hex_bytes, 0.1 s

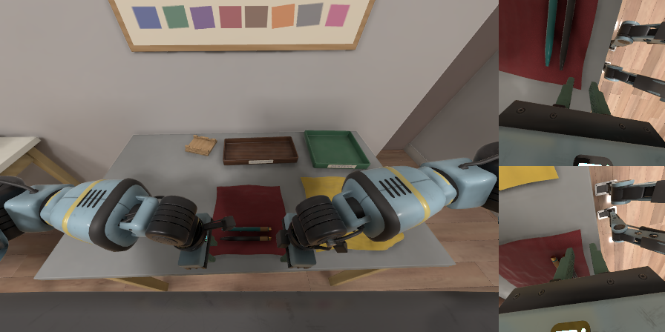R 96 503 130, -16 99 0, 0 0 -100, 30. L -104 498 129, 17 99 1, 1 1 -100, 30. Base. Head 0 49. Camera 549, 0 75 66, 100 0 0

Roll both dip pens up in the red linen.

800800800800800800BAB800800800800800800BAC8137FF800800800
